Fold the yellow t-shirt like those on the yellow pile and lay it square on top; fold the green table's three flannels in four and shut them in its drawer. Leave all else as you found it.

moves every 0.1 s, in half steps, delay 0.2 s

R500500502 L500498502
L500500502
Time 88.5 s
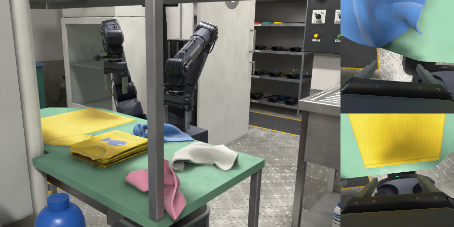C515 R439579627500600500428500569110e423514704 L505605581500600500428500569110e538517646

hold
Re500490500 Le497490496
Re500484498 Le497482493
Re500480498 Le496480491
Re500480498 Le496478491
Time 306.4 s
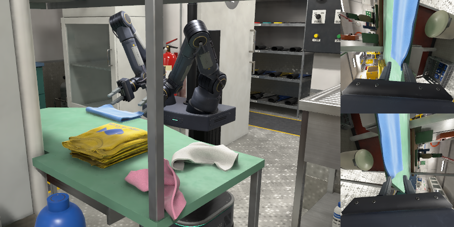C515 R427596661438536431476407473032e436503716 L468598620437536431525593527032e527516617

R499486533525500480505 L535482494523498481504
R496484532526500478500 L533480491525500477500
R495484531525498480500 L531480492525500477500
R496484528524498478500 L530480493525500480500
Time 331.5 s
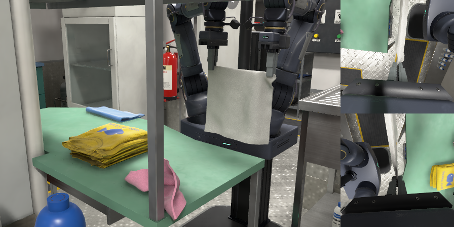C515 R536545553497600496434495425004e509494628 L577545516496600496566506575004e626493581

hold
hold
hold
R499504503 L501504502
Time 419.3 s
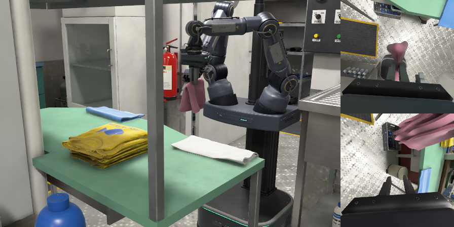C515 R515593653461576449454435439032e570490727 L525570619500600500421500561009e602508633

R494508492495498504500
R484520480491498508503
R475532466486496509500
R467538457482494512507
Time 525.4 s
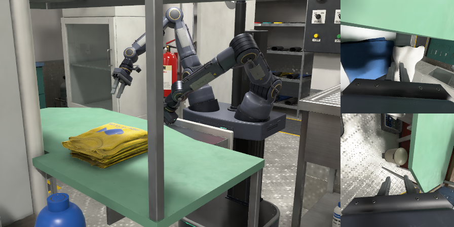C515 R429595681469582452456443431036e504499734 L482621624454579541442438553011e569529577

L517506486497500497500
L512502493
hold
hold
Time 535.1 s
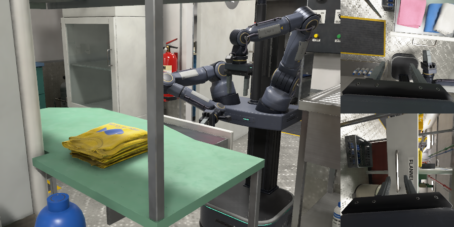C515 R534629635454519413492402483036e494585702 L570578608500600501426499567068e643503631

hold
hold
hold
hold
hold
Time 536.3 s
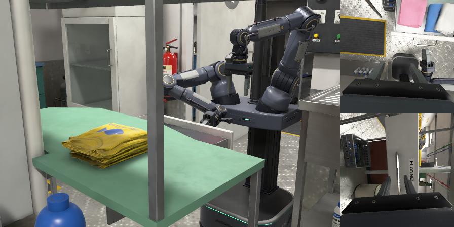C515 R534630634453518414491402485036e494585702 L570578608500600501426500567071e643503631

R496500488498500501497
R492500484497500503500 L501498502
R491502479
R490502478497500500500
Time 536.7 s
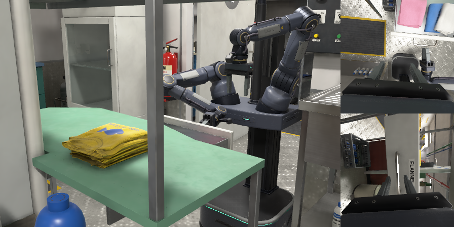C515 R533630632452516414492401486033e495585702 L570578608500600501426500567071e643503631

R490502478496500501496
R491502482e498500501
R494500487e500504503
R498500494
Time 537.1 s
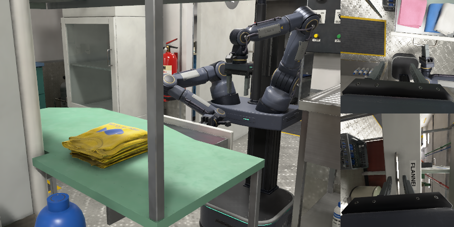C515 R531631627452514413493401488029e495584701 L570578608500600501426500567071e643503631

hold
hold
R500498500498500501500
hold
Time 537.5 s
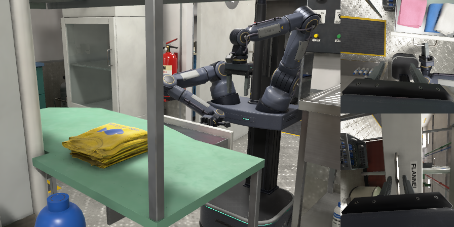C515 R530631626452514413493401488029e495585701 L570578608500600501426500567071e643502631

hold
R500498503500500500490
hold
hold
hold
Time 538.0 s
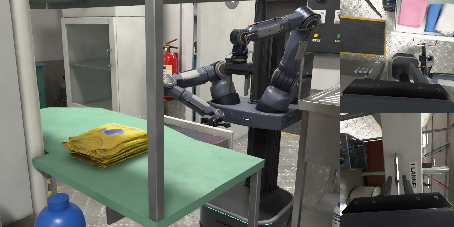C515 R530631626452514413493401488029e495585701 L570578608500600501426500567071e643502631

R501498502500500500491
hold
R501498502500500500495
hold
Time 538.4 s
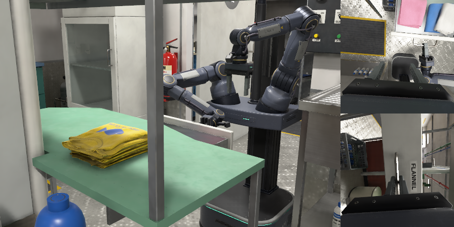C515 R530631626452514413493401488011e495585701 L570578608500600501426500567071e643502631

hold
hold
hold
hold
hold
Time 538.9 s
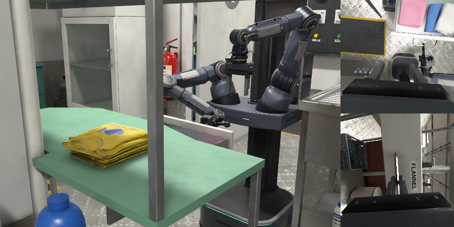C515 R530631626452514413492401489010e495585701 L570578608500600501426500567071e643502631

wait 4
R500498500
R496498495
R492498491
R489498486
R486498483
R484498480
R481498477
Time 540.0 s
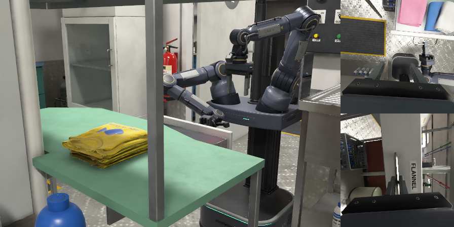C515 R528631624452514413492401489010e494584702 L570578608500600500426500567071e643502631

R480498475
R476498473
R475498472
R473498470
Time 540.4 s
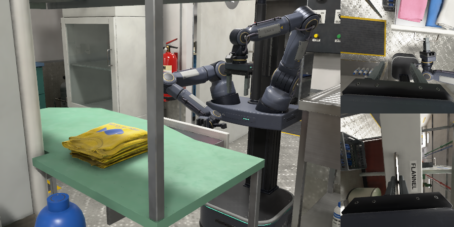C515 R524631619452514413492401489010e494581702 L570578608500600500426500567071e643502631

R476498470
R476498470
R476498470
R476498470
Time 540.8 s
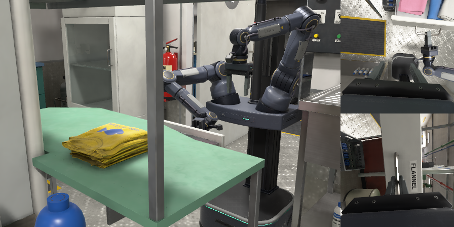C515 R519631613452514413492401489010e494579701 L570578608500600500426500567071e643502631

R476498470
R476498470
R477498472
R476498470
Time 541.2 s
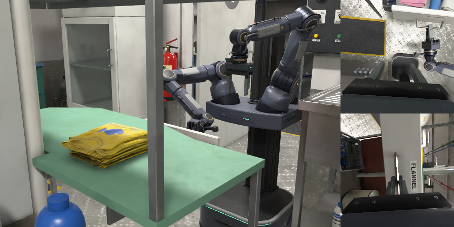C515 R512631606452514413492401489010e495577700 L570578608500600500426500567071e643502631

R476498470
R476498470
R476498470
R476498470
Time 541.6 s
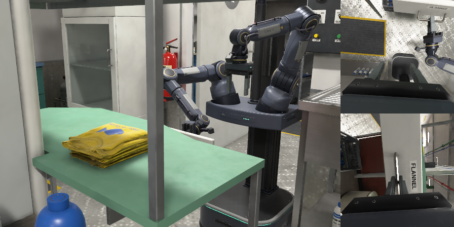C515 R507631600452514413492401489010e495576699 L570578608500600500426500567071e643502631

R477498472
R477498472
R479498474
R480498475
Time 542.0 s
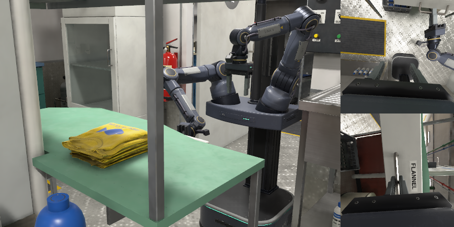C515 R500631593452514413492401489010e497575697 L570578608500600500426500567071e643502631

R482498478
R485498481
R487498484
R489498486
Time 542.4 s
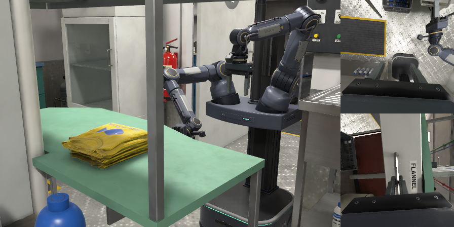C515 R496631588452514413492401489010e498575695 L570578608500600500426500567071e643502631

R493498488
R497498493
hold
hold
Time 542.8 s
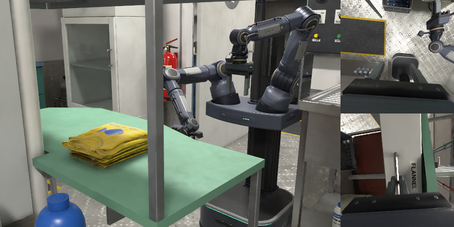C515 R493631585452514413492401489010e499576694 L570578608500600500426500567071e643502631

R502498499
R499498496
R498498494
R497498493
R497498493
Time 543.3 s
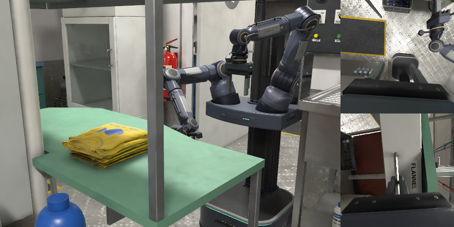C515 R493631584452514413492401489010e499576694 L570578608500600500426500567071e643502631

R497498493
R497498493
R497498493501500502500
R497498493
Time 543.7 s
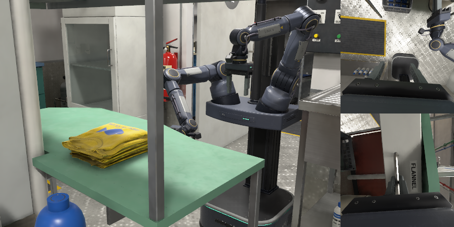C515 R491631583452514413492401489010e499576693 L570578608500600500426500567071e643502631

R497498493
R497498493
R497498493
R497498493
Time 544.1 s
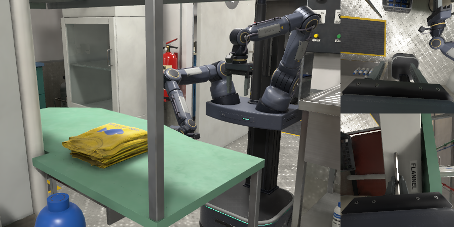C515 R490631582452514413492401489010e500576692 L570578608500600500426500567071e643502631

R498498494
R498498494501498502500
R497498493
R495498491
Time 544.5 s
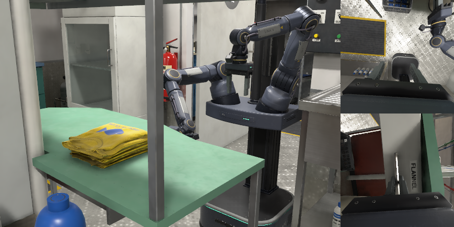C515 R489631580452514413492401489010e500576692 L570578608500600500426500567071e643502631

R497498493500500503500
R498498494
R498498494
R498498494
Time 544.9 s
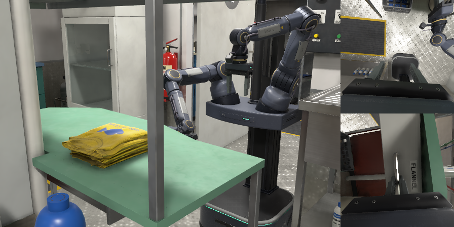C515 R487631579452513413492401489010e501577691 L570578608500600500426500567071e643502631

R499498496
R498498494
R495498491
R501498502500500500500
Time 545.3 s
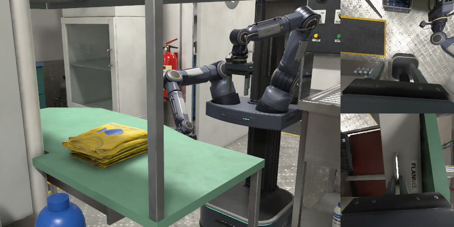C515 R486631578452513413492401490010e501577691 L570578608500600500426500567071e643502631

hold
hold
hold
hold
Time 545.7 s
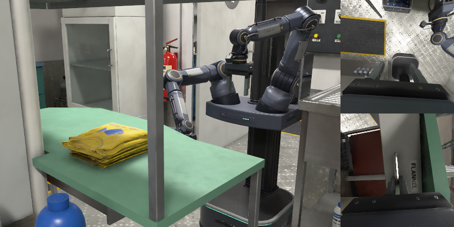C515 R486631578452513413491401490010e501577691 L570578608500600501426500567071e643503631

R500498500500500500512
hold
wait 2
R501500502
hold
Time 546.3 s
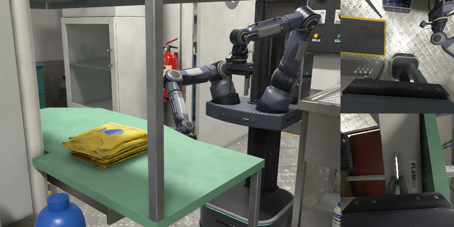C515 R486631577452513413491401490019e501577691 L570578608500600501426500567071e643502631

R503500503501500502518
hold
hold
hold
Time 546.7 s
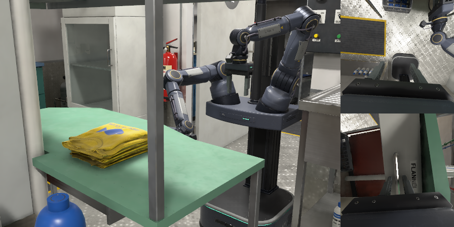C515 R487631577452513413492401489040e501577690 L570578608500600501426500567071e643502631

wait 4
R507496515
R517494530500500500504
R524492542
R528490554501500502509e477486526
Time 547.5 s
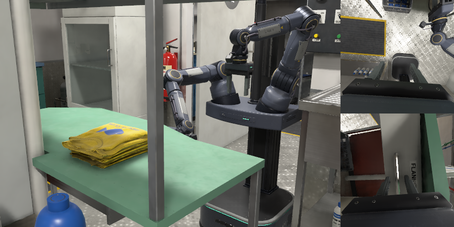C515 R488631579452514413492401489040e500575692 L570578608500600501426500567071e643502631

R531486570506500501500
R527478578507500497517
R522472585512502493500
R519468593516504492508e477432555
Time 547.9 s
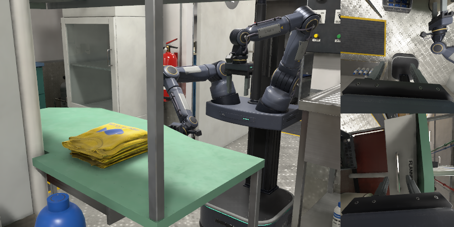C515 R494629592452516414492401486055e495568699 L570578608500600501426500567071e643502631

R517464594516504492500
R514464594518502491506
R510462592520502489500
R506456593520504489505e507410569
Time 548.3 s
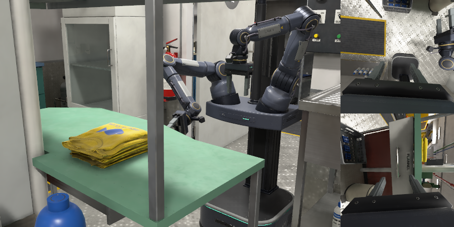C515 R498623610452527417486404477066e492557708 L570578608500600501426500567071e643502631

R498452589520504489500e518406576
R492448586520504486505e533394582
R490446586521506485500e551388585
R491446584523504487504e566392585
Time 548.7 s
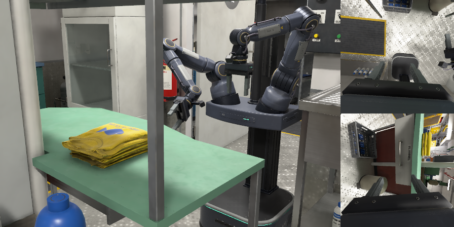C515 R499613632454545424476411462081e496530728 L570578608500600501426500567071e643503631

R491446584521504488500
R492448579518504488503
R491456569517504489500
R494462556514502491500
